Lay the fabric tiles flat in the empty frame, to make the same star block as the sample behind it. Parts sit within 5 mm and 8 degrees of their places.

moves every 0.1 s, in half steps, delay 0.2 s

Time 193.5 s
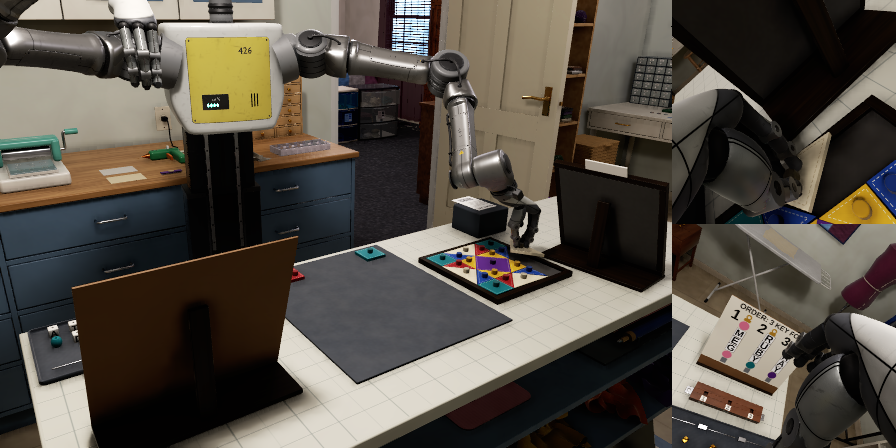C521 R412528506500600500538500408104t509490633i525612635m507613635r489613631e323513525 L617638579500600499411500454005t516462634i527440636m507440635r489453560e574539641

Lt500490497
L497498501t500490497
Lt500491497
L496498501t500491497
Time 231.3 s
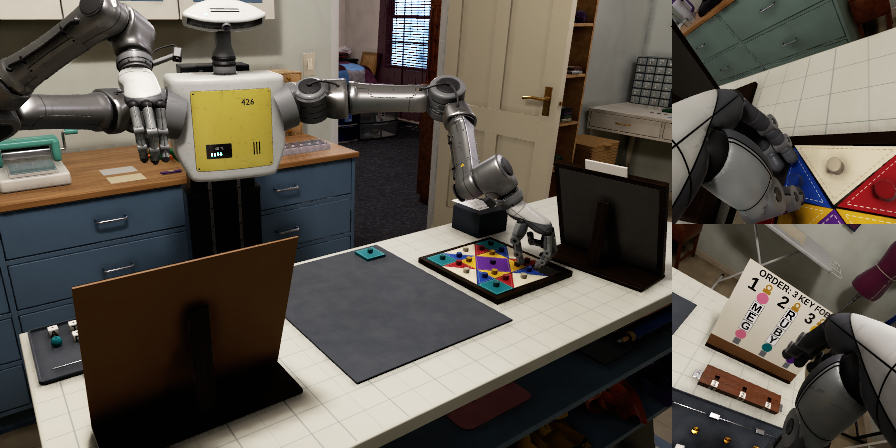C521 R412560506500600500538500408104t509490633i525612635m507613635r489613631e323546525 L615640556500600500408500538024t515470634i525430635m507429635r489457570e575555648

L425488524500536500500
L406494529499544502500
L394496534499548502500
L389498536499552502500
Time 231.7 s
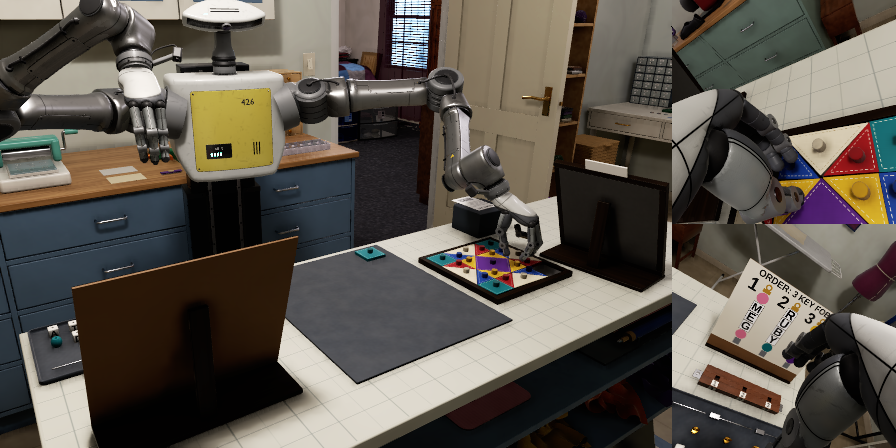C521 R412560506500600500538500408104t509490633i525612635m507613635r489613631e323546525 L605637559501600500416501554024t515470634i525430635m507429635r489456571e575551656

L389500536501552503500
L389500536501552503500
L389498536499552502500
L389500536499554502500
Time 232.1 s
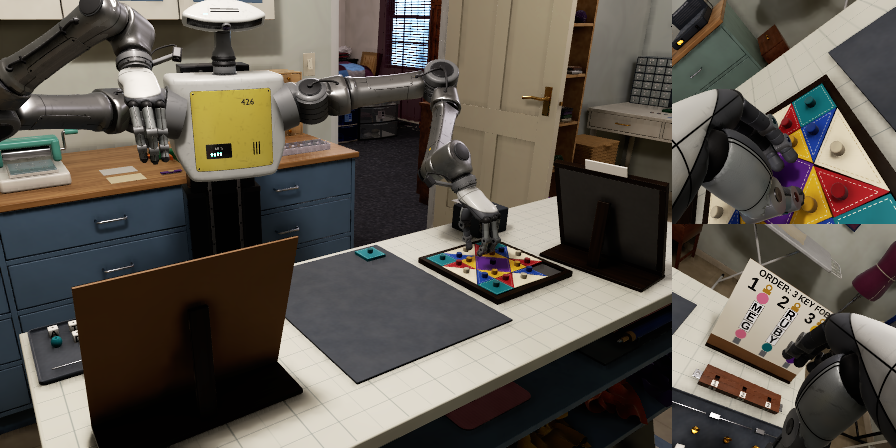C521 R412560506500600500538500408104t509490633i525612635m507613635r489613631e323546525 L581637566501600500442500581024t515470634i525430635m507429635r489456571e573546667

L389500536501554503500
L389500536501552503500
L389500536501552503500e498490506
L389502536501552503500
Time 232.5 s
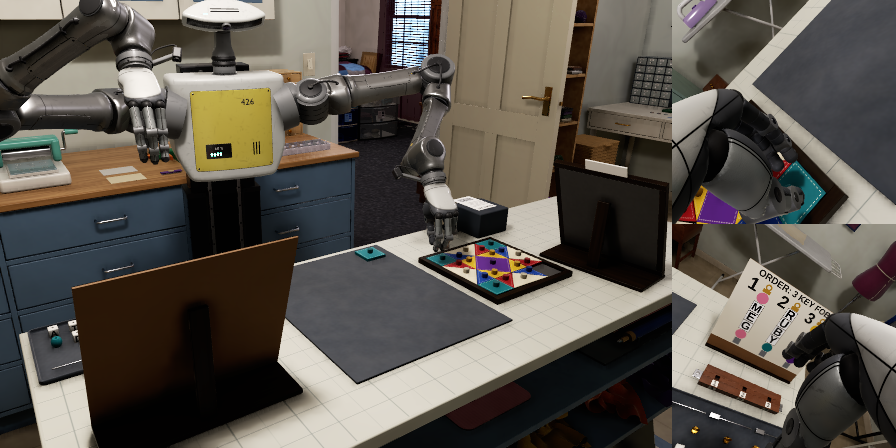C521 R412560506500600500538500408104t509490633i525612635m507613635r489613631e324546525 L558636574501600500478500597024t515470634i525430635m507429635r489456571e572544674

L391504535501552503500
L408510530501544503500
L425512524499536502500e506506479
L442514519499528502500e506500472
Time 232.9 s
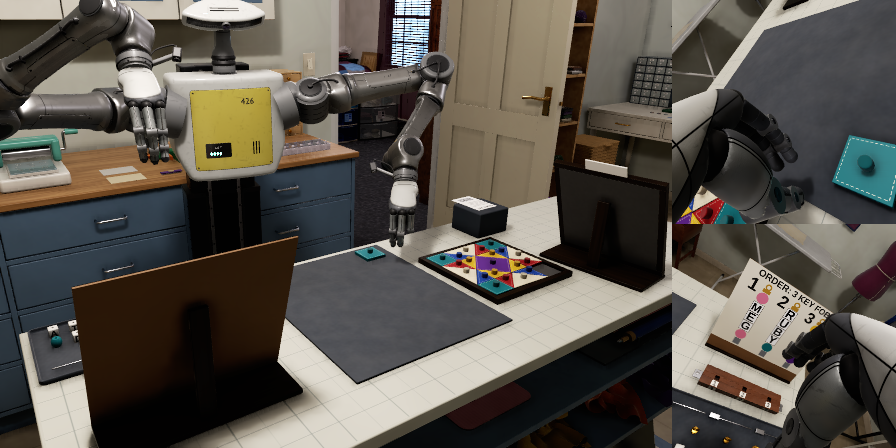C521 R412560506500600500538500408104t509490633i525612635m507613635r489613631e323546525 L534637581501600500516500599024t515470634i525430635m507429635r489456571e571543675

L459514513502518501500e507500470
L476512508502510501500e506502479
L490504505e502500488
hold
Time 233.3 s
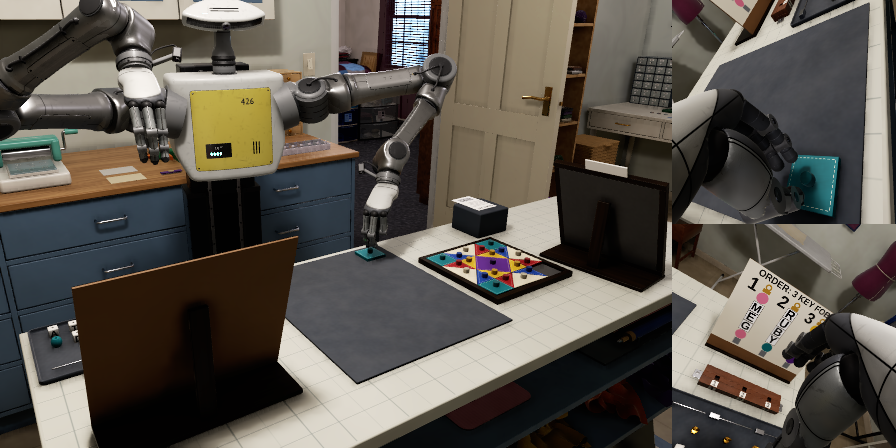C521 R412560506500600500538500408104t509490633i525612635m507613635r489613631e323546525 L521640585500600500536500593024t515470634i525430635m507429635r489456571e572543671

hold
hold
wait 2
L500500500
hold
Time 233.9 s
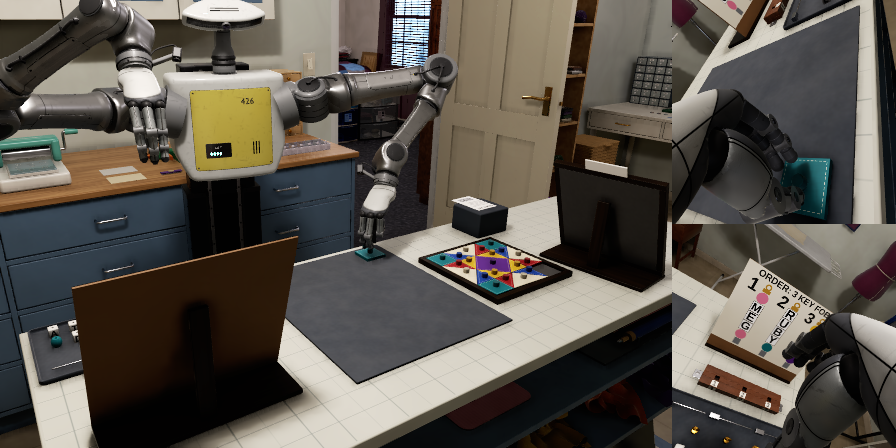C521 R412560506500600500538500408104t509490633i525612635m507613635r489613631e323546525 L520640586500600500538500593024t515470634i525430635m507429635r489456571e573543670

hold
L497502501t500498500
L497512501t501495500i500504500m500503500
L497522501t501494500i500505500m500505500
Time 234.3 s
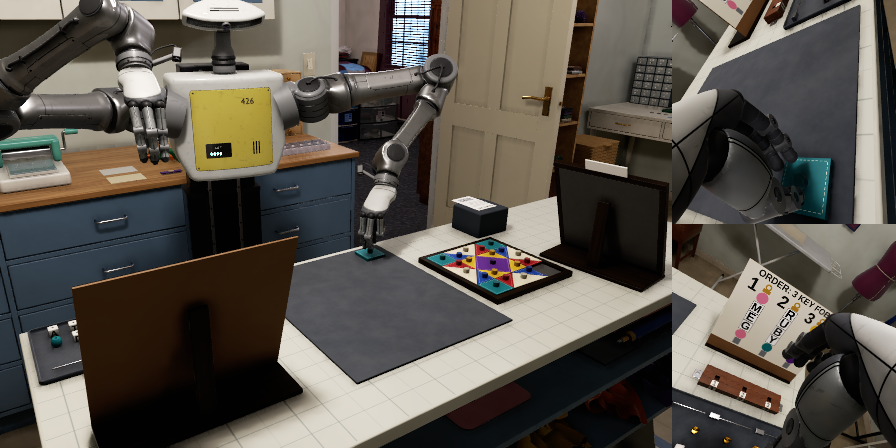C521 R412560506500600500538500408104t509490633i525612635m507613635r489613631e323546525 L520641585500600500538500593024t515470635i525430635m507429635r489456571e573543670

L497518501t501494500i500505500
L497510501t501495500i500505500m500505500
L499504502t501495500i500505500m500505500
L499502502t501495500i500505500m500505500
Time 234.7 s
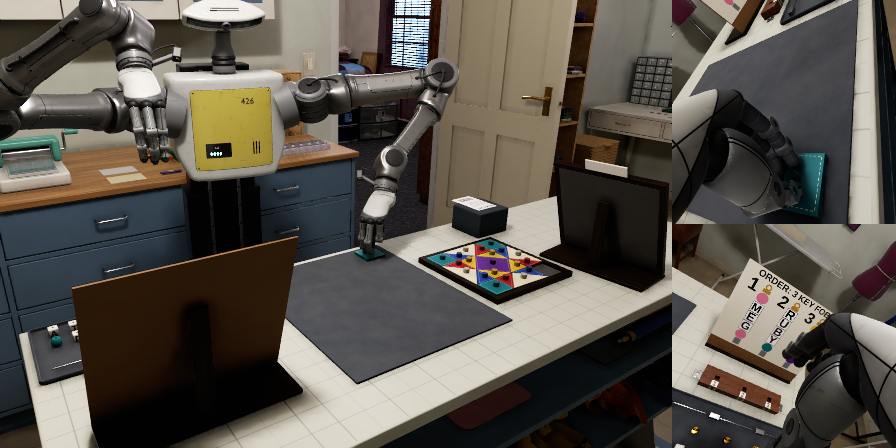C521 R412560506500600500538500408104t509490633i525612635m507613635r489613631e323546525 L520644585500600500538500593013t516463635i525435635m507434635r489456571e573546668

Lt500500499i500501500m500502500
Lt500495498i499503499m499501499
L499502502t501491497i499504498m499503498r500500497
Lt501490497
Lt501491498r500500497
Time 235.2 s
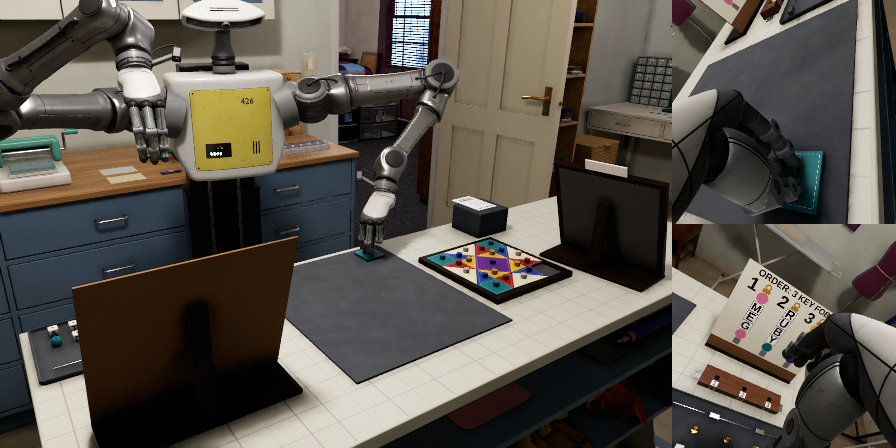C521 R412560506500600500538500408104t509490633i525612635m507613635r489613631e323546525 L520645585500600500538500592008t517461634i526437636m507437635r489456571e574547668

L499498502t500492498i499504499r500500497
L499486502t500492498r500500497
L502474501t500492497i499505498r500500497
L513462498498494499500t500493498r500499497
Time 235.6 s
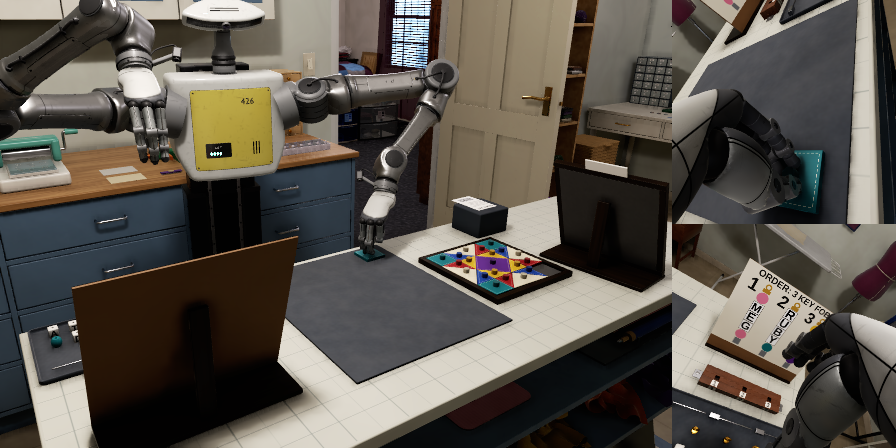C521 R412560506500600500538500408104t509490633i525612635m507613635r489613631e323546525 L520645585500600500538500593006t517460634i526437636m506437635r489456567e573547668

L530458494500486500500t500493498r500499497
L558466487500476500500t500493498r500499497
L583478482500466500500t500494498i499504499
L604488477500456500500t500495498m500501499r500499499
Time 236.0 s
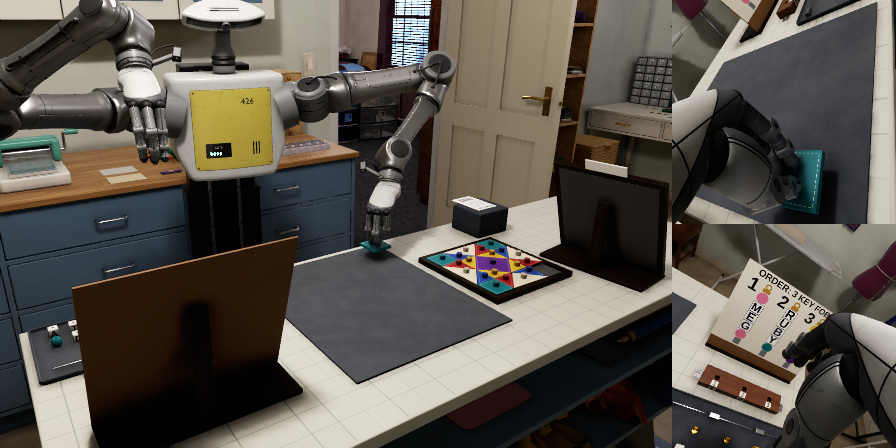C521 R412560506500600500538500408104t509490633i525612635m507613635r489613631e323546525 L525637584500600500531500595006t517460634i526437635m506437635r489455563e572541672

L617494472500450500500t500494498r500499500
L623498473499448497500t500493498m500502499
L623498473499448497500t500493498
L623498473499448497500t499492498i499505499r500499499e505500476
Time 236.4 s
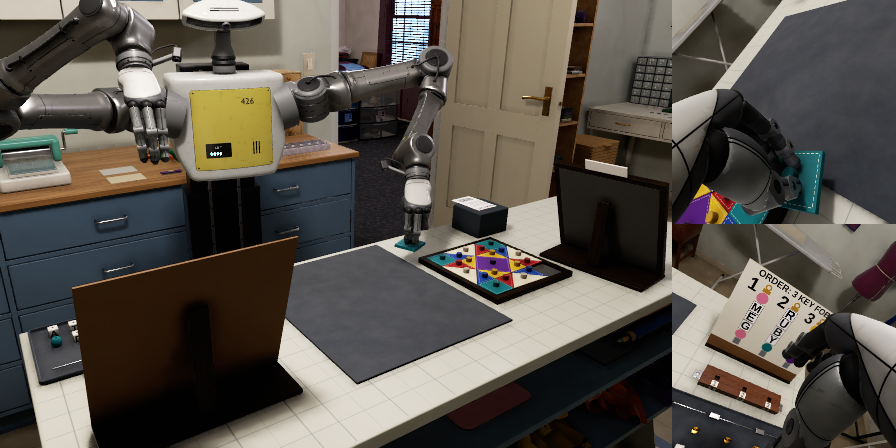C521 R412560506500600500538500408104t509490633i525612635m507613635r489613631e323546525 L549635579499600500498500600007t517460634i526437635m506437634r489454561e570538676

L623498473499448497500t499493498i499505498
L622496470501448498500t499493498
L621498472501446498500t499493498
L621498472499446496500t499493497
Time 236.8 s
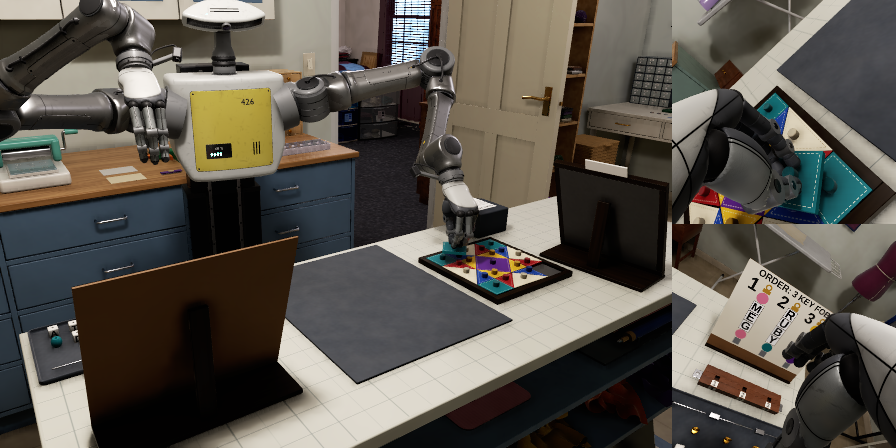C521 R412560506500600500538500408104t509490633i525612635m507613635r489613631e323546525 L576635572499600500460500592006t517460634i526437636m506437635r489453561e571538673

L623498473499448496500t499493498
L623500473501448498500t499493498
L619500471501448498500t499493498
L606504473499454496500t499492498e506522426
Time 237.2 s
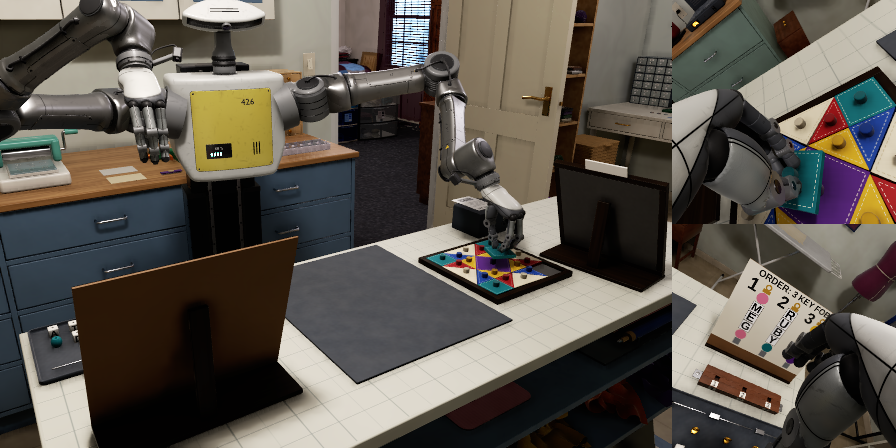C521 R412560506500600500538500408104t509490633i525612635m507613635r489613631e323546525 L603635566499600500428499569006t517460634i526437635m506437635r489453561e573541664

L587508479499462496500t499493498
L561508486501474496500t499493498
L537508492501484496500t498493498
L516504497499492496500t498493498
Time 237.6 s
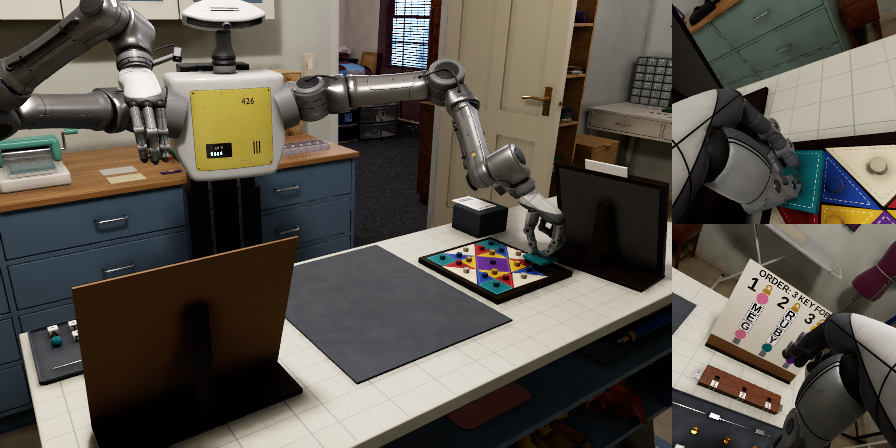C521 R412560506500600500538500408104t509490633i525612635m507613635r489613631e323546525 L625637561499600500410499543006t517460634i526437635m506437635r489453561e574545650

Lt498494498
L497498501t498495498i499504499m501501500r500501501
Lt498495498
Lt498495498r500501502
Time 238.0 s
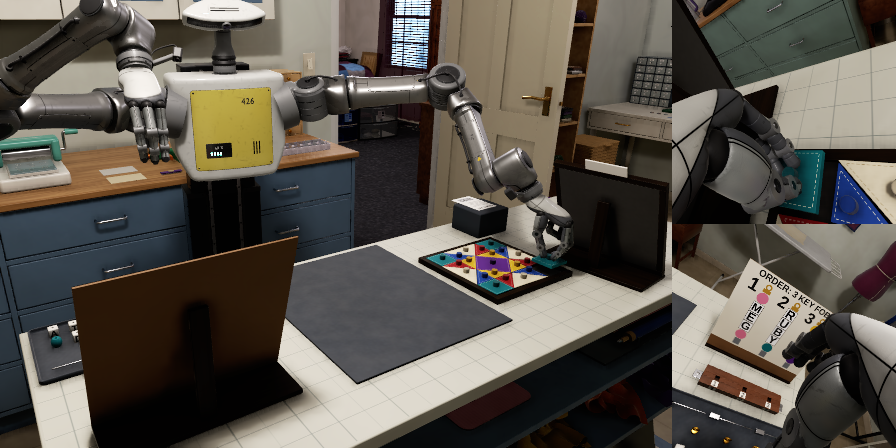C521 R412560506500600500538500408104t509490633i525612635m507613635r489613631e323546525 L628638560500600500408500538006t517460634i526437635m506437635r489453561e574548646

L494504500t498495499
L489508500t498495499
L491512501t498495499
L495514502t498494498
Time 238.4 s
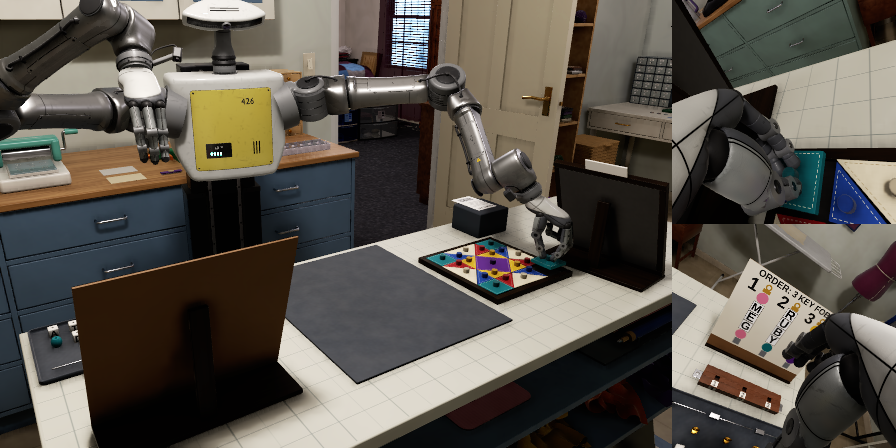C521 R412560506500600500538500408104t509490633i525612635m507613635r489613631e323546525 L628639560500600500408500538007t517461634i525437635m507437635r489454563e574548645

L497516501t498494498
L497514501t498494498
L497510501t498495498
L497504501t498495498
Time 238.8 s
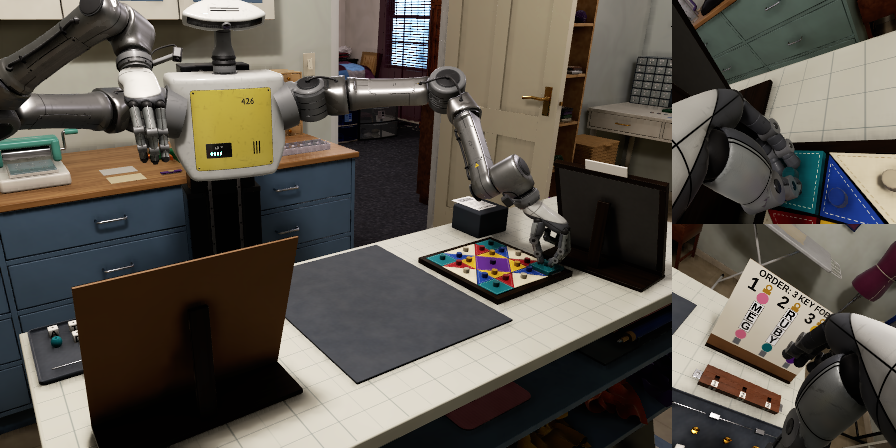C521 R412560506500600500538500408104t509490633i525612635m507613635r489613631e323546525 L627643560500600500408500538007t517460634i525437635m507437635r489454563e575550645

L497502501t498495498
L497502501t498495499
Lt498495499
Lt498494498
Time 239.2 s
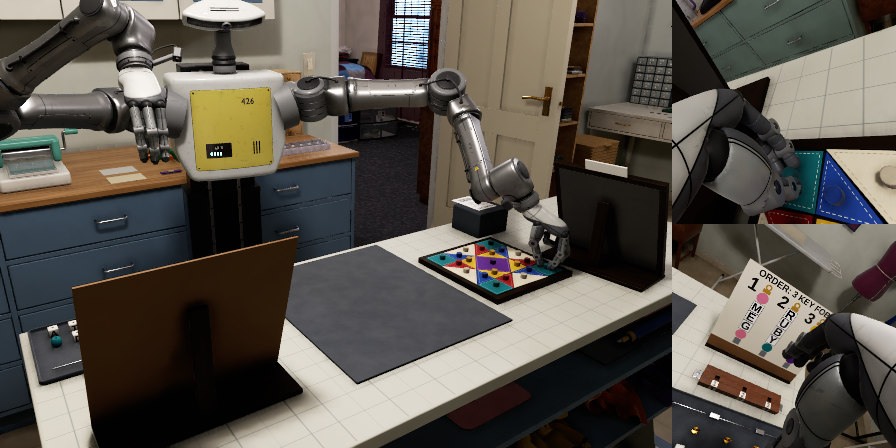C521 R412560506500600500538500408104t509490633i525612635m507613635r489613631e323546525 L627644560500600500408501538007t517461634i525437635m507437635r489454563e575551644

Lt498493498m499502499
Lt498492498i499505499m499503499r500499499
Lt498494498i499504499m500502499
Lt499498500i500501500m501501500r500500499
Lt500501500i500499500m501499500r500501501
hold
L497500501t500501500i500499500m500498500
Lt500502500i500498500
L497498501t499504500i500496500m500496500
L497496501t499509500i500492500m500493500r500501502
L499490502t498510500r500501505
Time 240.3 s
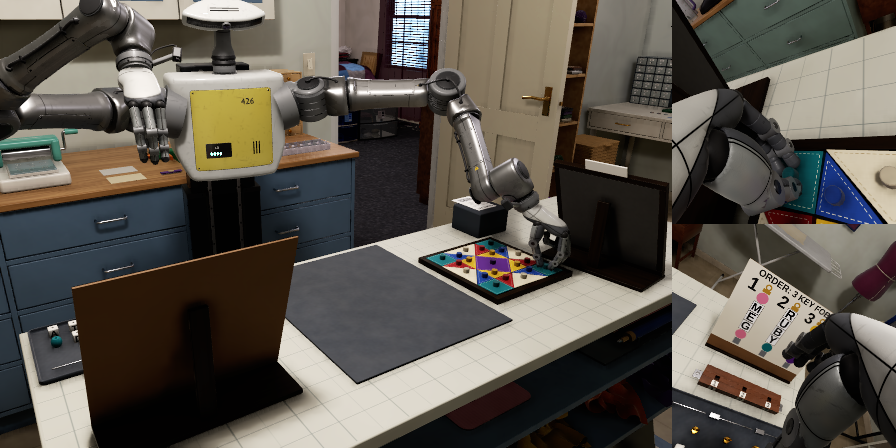C521 R412560506500600500538500408104t509490633i525612635m507613635r489613631e323546525 L627644560500600500408501538010t517462634i526436636m507435635r489455563e575551644

L499478502t499507500i500497500m499497501r500501506
L497470503500502500500t500501500m499500500r500501505
L488468510500504500500r500501503
L478468520500506500500r500500502
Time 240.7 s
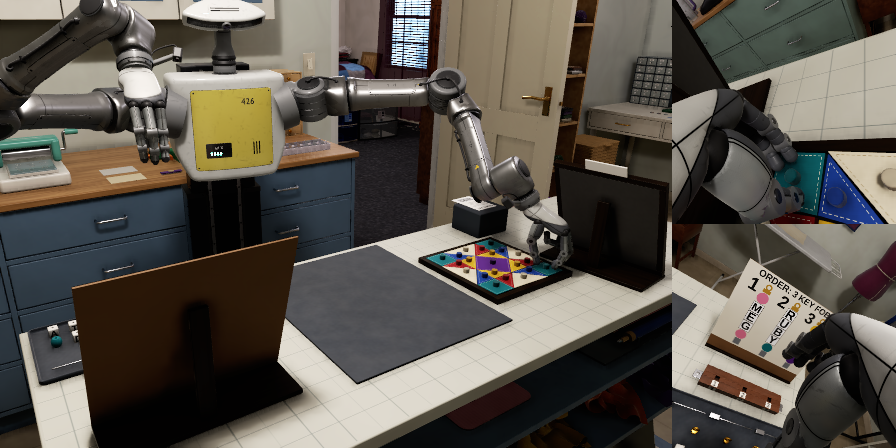C521 R412560506500600500538500408104t509490633i525612635m507613635r489613631e323546525 L627642560500600500408500538026t515471634i526429636m507429635r489456567e575550645

L465464532500510500500t500499500
L451456542500516500500r500500501e495462556
L440444553502520501500
L433436561501522503500
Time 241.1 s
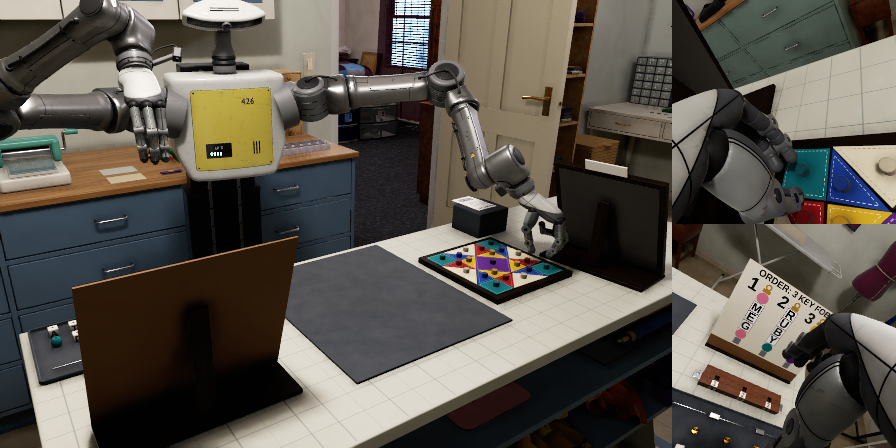C521 R412560506500600500538500408104t509490633i525612635m507613635r489613631e323546525 L623636564501600500410501543024t515470634i526429636m506429635r489456571e574545652

L429432561499524502500
L429432561499524502500
L430434564501524503500
L430434562501522503500
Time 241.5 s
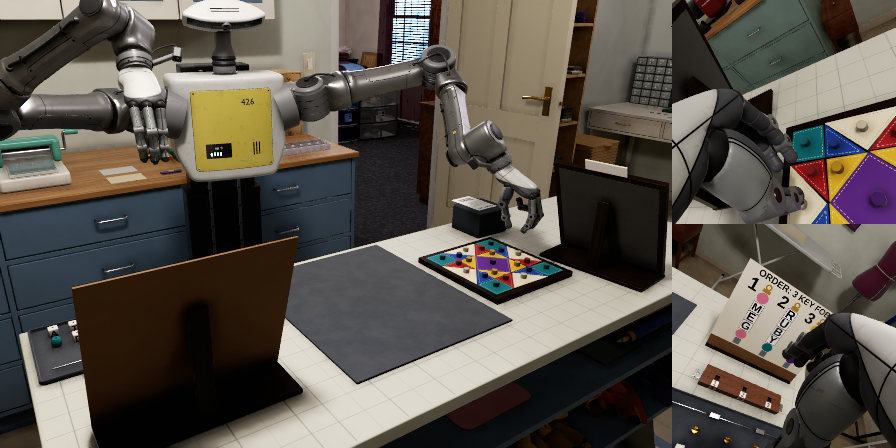C521 R412560506500600500538500408104t509490633i525612635m507613635r489613631e323546525 L610623576501600499418501557024t515470634i526429636m506429635r489457571e571536671

L438440554501520503500
L447452547501518503500
L462464533501512503500
L476478519502508501500
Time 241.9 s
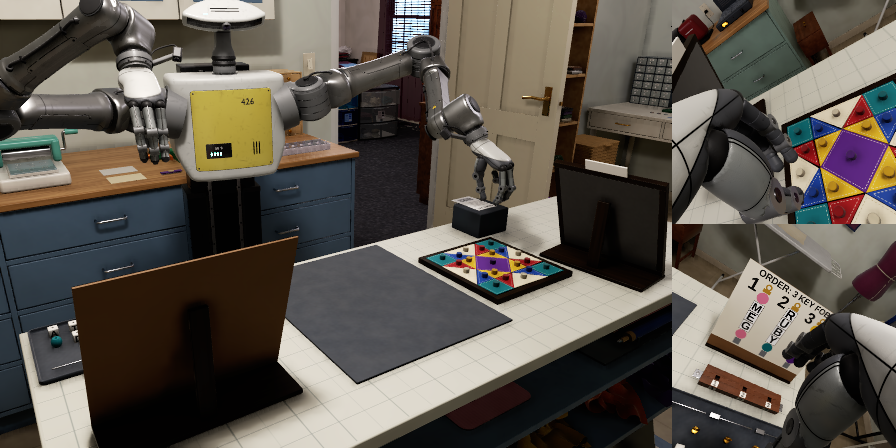C521 R412560506500600500538500408104t509490633i525612635m507613635r489613631e323546525 L595609588501600499428501569024t515469634i526429636m506429635r489457571e563530691

L488490509
hold
hold
hold
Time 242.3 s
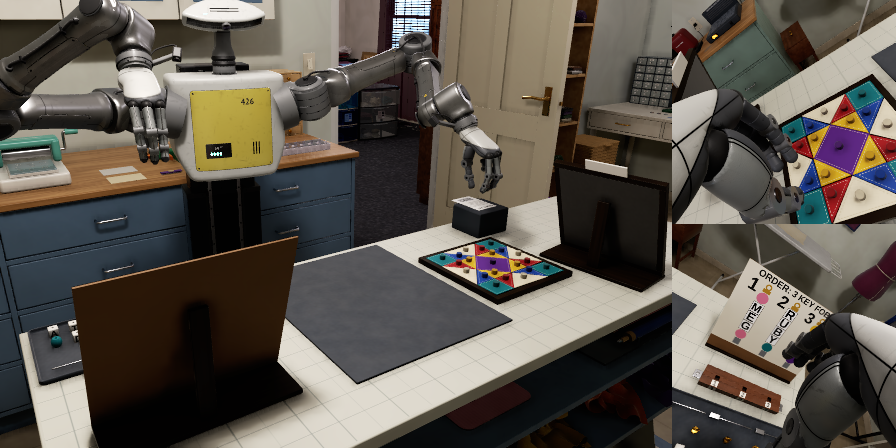C521 R412560506500600500538500408104t509490633i525612635m507613635r489613631e324546525 L590604593501600500433500574024t515469634i526429636m506429635r489457571e559528697

hold
hold
L497496501
L497496503
hold
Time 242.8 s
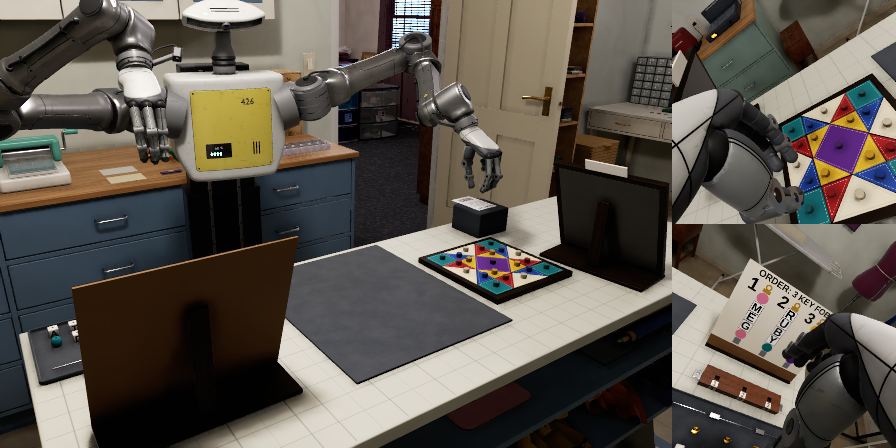C521 R412560506500600500538500408104t509490633i525612635m507613635r489613631e324546525 L590604593500600500433500574024t515469634i526429636m506429635r489457571e559528697

hold
hold
hold
hold
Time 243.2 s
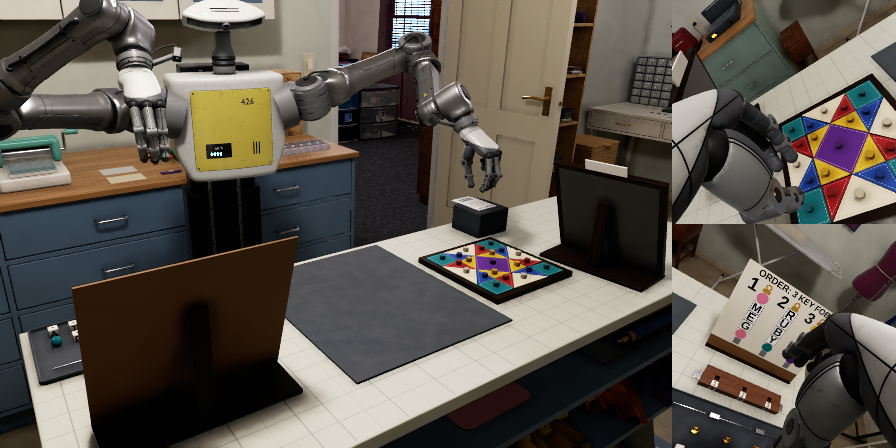C521 R412560506500600500538500408104t509490633i525612635m507613635r489613631e324546525 L590604593500600500433500574024t515469634i526429636m506429635r489457571e559528698

hold
hold
hold
hold
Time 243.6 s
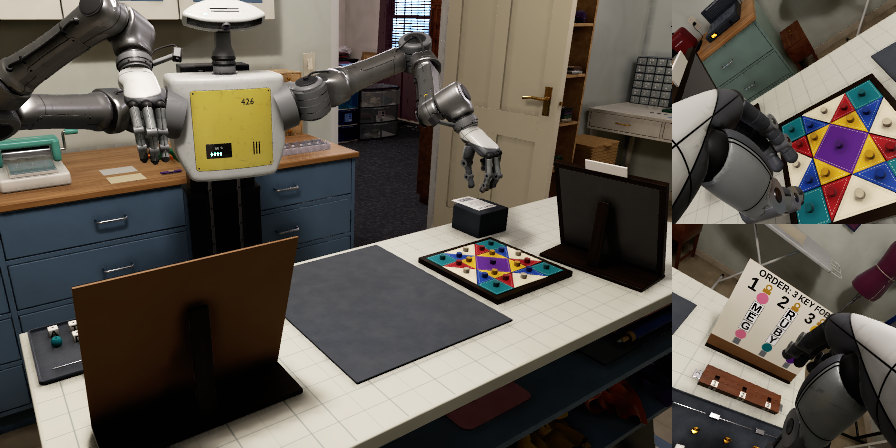C521 R412560506500600500538500408104t509490633i525612635m507613635r489613631e324546525 L590604593500600500433500574024t515469634i526429636m506429635r489457571e559528698

hold
hold
hold
hold
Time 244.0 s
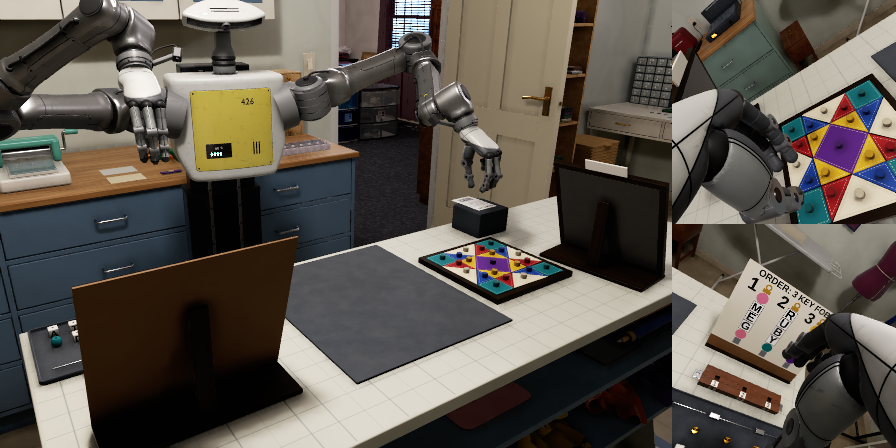C521 R412560506500600500538500408104t509490633i525612635m507613635r489613631e324546525 L590604593500600500433500574024t515469634i526429636m506429635r489457571e559528698

done
